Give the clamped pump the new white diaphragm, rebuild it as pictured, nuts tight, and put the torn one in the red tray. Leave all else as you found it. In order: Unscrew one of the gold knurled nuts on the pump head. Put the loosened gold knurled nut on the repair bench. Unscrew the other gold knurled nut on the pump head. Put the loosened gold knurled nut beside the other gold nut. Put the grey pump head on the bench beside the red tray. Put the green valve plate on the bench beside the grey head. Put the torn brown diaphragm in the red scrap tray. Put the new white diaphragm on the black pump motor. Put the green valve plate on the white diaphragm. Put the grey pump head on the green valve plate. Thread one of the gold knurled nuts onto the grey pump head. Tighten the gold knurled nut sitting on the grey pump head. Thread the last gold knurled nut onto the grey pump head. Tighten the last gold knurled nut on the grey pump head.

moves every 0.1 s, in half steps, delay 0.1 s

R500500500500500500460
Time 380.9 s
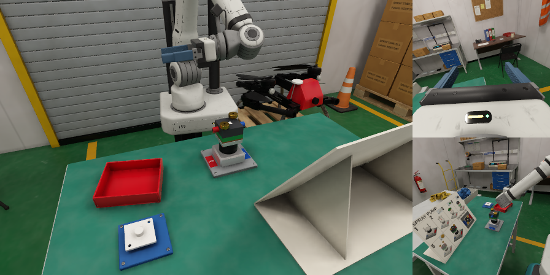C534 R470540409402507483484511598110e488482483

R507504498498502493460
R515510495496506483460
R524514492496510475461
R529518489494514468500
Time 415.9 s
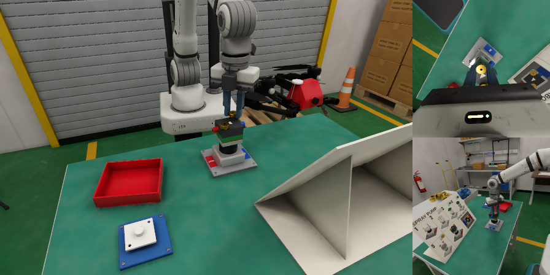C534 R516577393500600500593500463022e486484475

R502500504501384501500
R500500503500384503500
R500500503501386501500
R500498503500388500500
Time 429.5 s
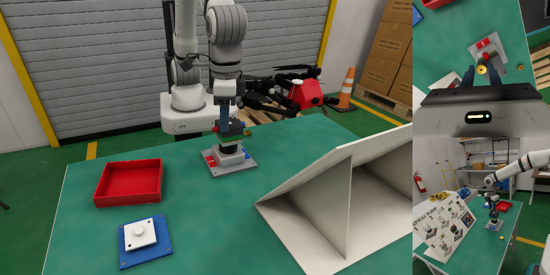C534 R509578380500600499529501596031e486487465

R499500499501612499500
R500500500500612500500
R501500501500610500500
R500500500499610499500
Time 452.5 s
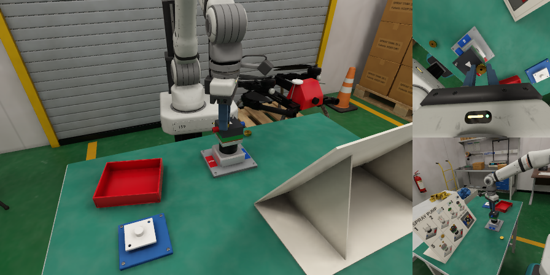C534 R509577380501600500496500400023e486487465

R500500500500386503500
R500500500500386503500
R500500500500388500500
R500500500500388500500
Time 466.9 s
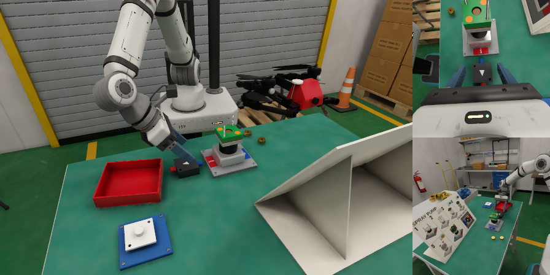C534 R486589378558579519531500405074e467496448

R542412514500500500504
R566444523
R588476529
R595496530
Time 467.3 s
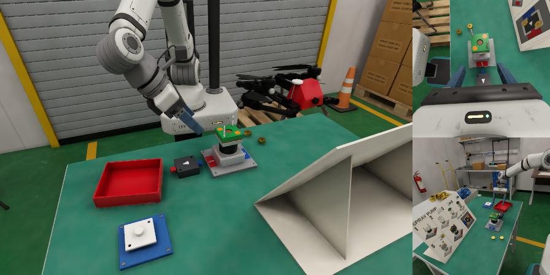C534 R496573382558580519531500405078e473491457

R588498529
R566498523
R543498515
R521500506
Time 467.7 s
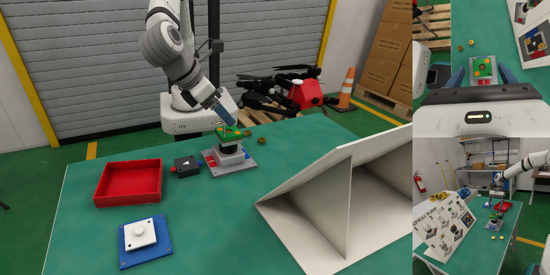C534 R513573387558580519531500405078e478489461

hold
hold
hold
hold
hold
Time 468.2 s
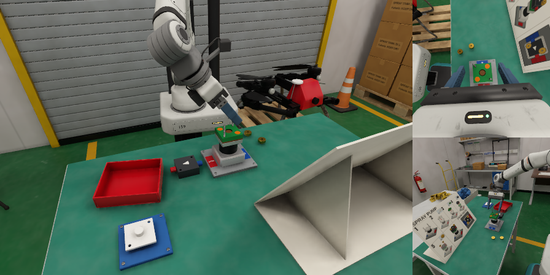C534 R515573387558579519531500405078e478488461

hold
R500516500
R500532500
R500548500
R500552500
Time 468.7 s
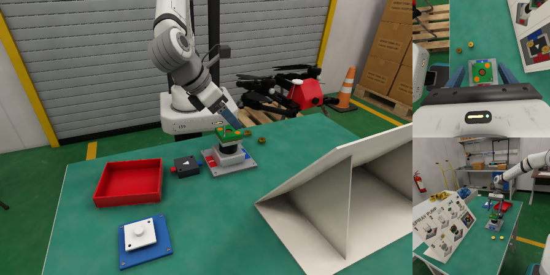C534 R515577387558579519531500405078e478489460

R500544500
R500530500
hold
R500504500
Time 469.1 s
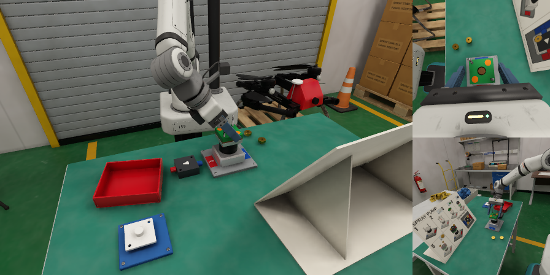C534 R515586387558579519531500405078e478491456

hold
R499500501500500500470
hold
R500498500
hold
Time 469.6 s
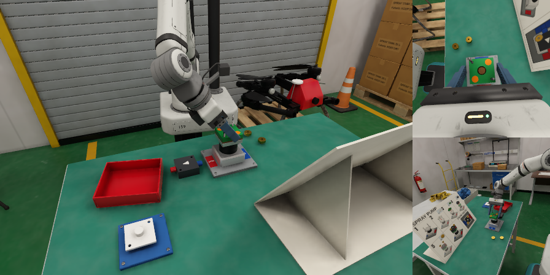C534 R515586387558579519531500405062e478491456

hold
hold
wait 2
R500486500
R500472500
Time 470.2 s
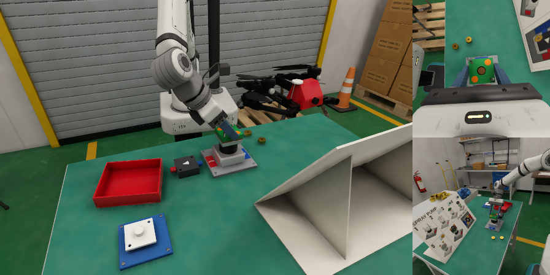C534 R515586387558579519531500405057e478491456

R500462500
R500460500
R501460501
R499460501
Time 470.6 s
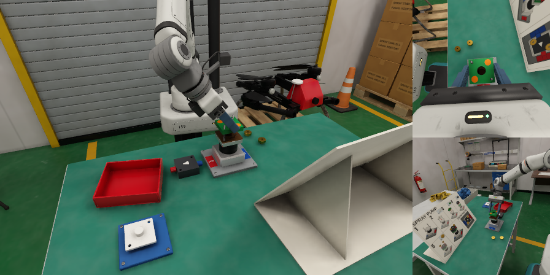C534 R515579387558579519531500405057e478490459

R483462506
R464466513
R432478524
R408494532
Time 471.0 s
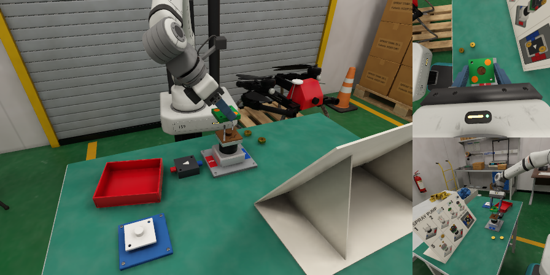C534 R509570389558579519531500405057e475487464

R395500537
R395506537
R411534532
R430568525
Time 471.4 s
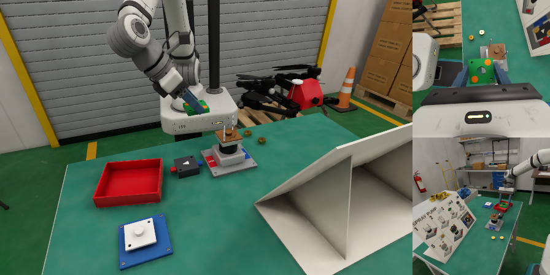C534 R490570396559579518531499405057e471486468

R457596515
R478608507
R492608503
R497598503
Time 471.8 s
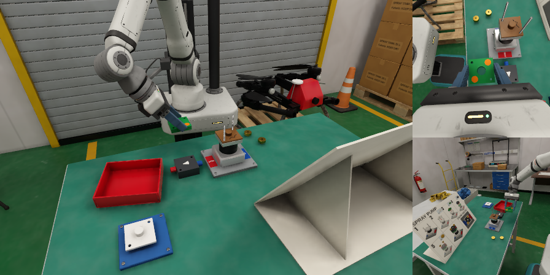C534 R480591399558579519531500405057e465490458

R499578501
R500556500
R500534500
R500520500
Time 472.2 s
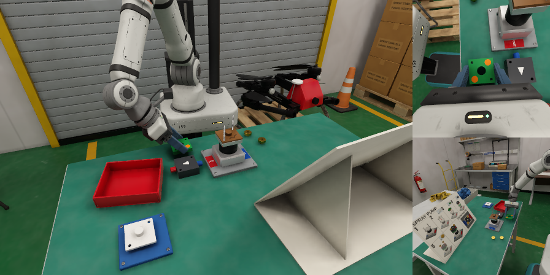C534 R480607399558579519531500405057e463495451

R500508500
hold
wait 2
R500500500500500500515
hold
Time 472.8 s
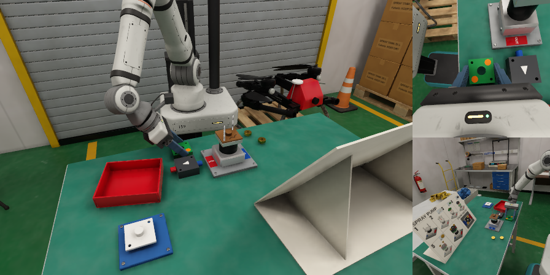C534 R480608399558579519531500405057e463495451

hold
hold
hold
hold
R500484500500502500500
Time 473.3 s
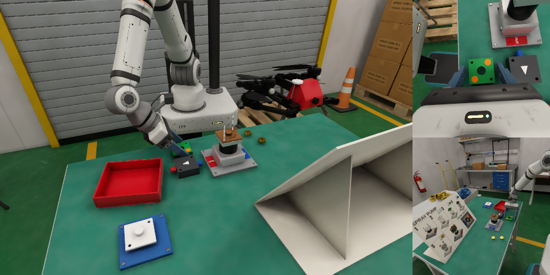C534 R480608399558579519531500405072e463495451

R500468500500504500500
R501444499499514499500
R503426497500526497500
R504410496500530497500
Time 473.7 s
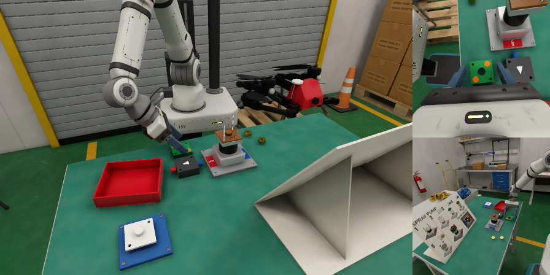C534 R480600399560579514524499403072e464490459

R505404494500532497500
R512410492500534497500
R519422491500534497460
R529442489500534497460
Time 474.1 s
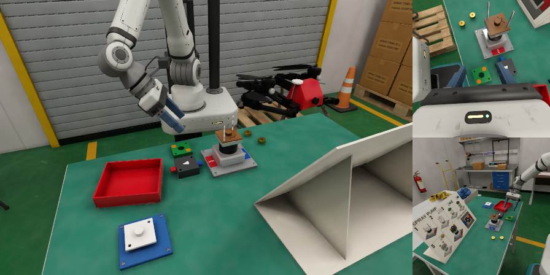C534 R481583398563578501503499400072e467485471

R536460487500534497460
R547478484500532497460
R557490482500532497461
R568498479500532497500
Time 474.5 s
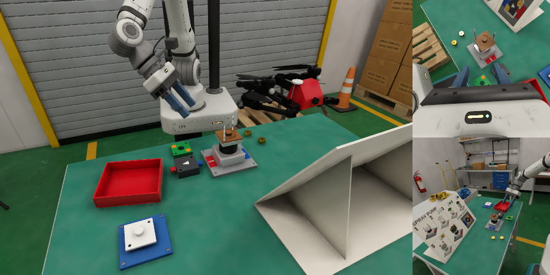C534 R491573395562577484476500403048e473482483

R573498480497530497500
R562498483499524499500
R542498490499516499500
R520498494499508499500
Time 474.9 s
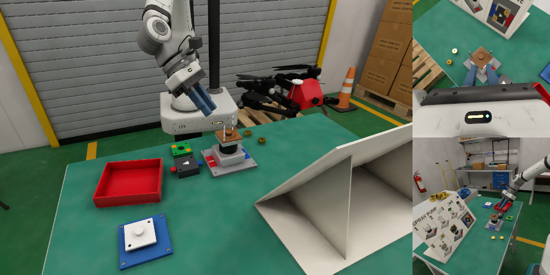C534 R503573391559576473458500409022e475481487

R507500498
hold
R500500500
hold
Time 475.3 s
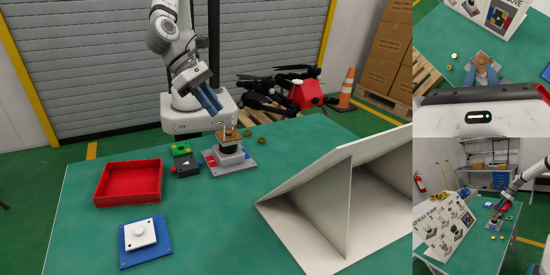C534 R506573390558576470455499411022e476481488

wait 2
R507510495
R515522492
R522534488
R526540486
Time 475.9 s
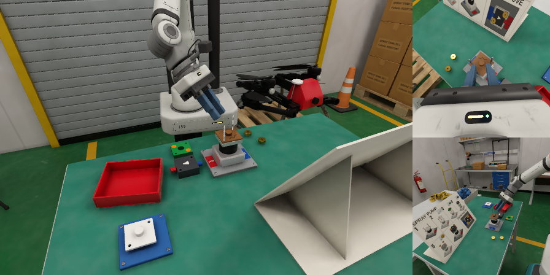C534 R509577389558576470455500411022e476482484

R526540486500498500500
R525538488
R519528491
R511518494
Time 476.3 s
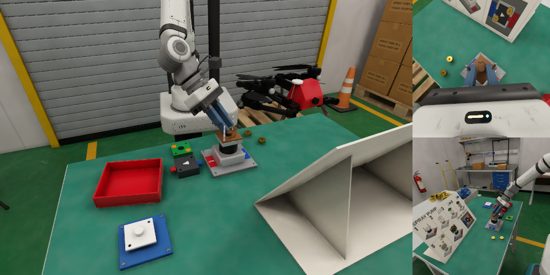C534 R514585386558576471456500410022e477483477

R506508497
hold
hold
R500500500500500500486
hold
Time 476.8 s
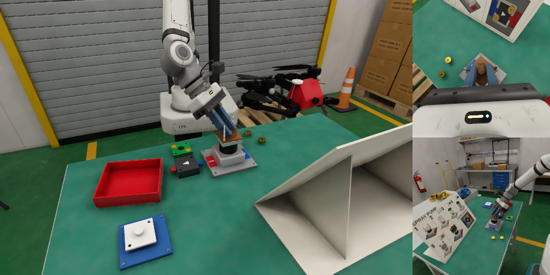C534 R515586386558576471456500410022e478484475

hold
hold
hold
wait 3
R500486500
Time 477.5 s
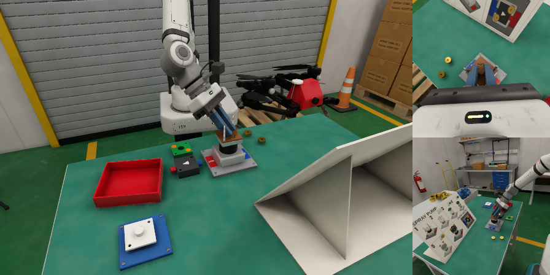C534 R515586386558576471456500410016e478484475

R500472500
R500462500
R500462500
R500462500
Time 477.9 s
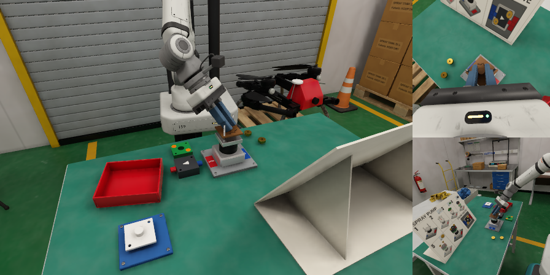C534 R515580386558576471456500410016e477483480

R500460500
R491460498500502500500
R478460491
R448472479500504500500
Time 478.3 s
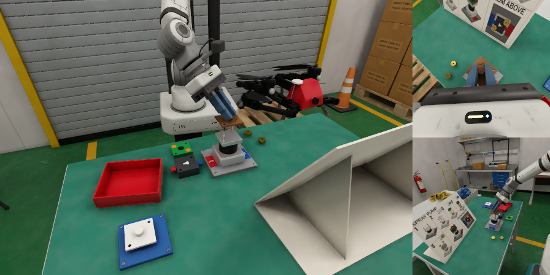C534 R514573386558576471455500411016e477482483

R419488469500506500500
R401498463500506500500
R395500460500506500500
R395504460500508500500
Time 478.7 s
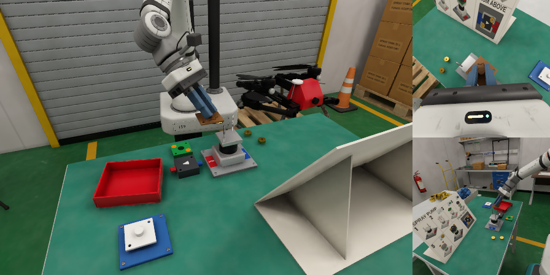C534 R496569379557576468452500412016e473483478

R394508459500508500500
R395518460500508500500
R398530463500508500500
R407548466499508501500
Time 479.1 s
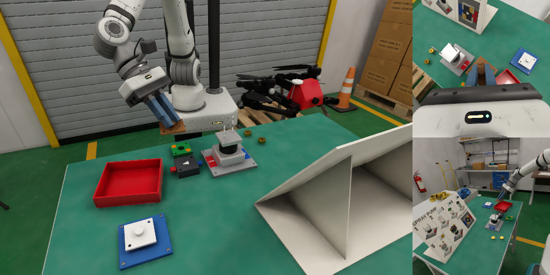C534 R474572370556575465447500415016e465486468

R415560468499508501500
R427570470501508501500
R438574476501506501500
R455562483499504501500
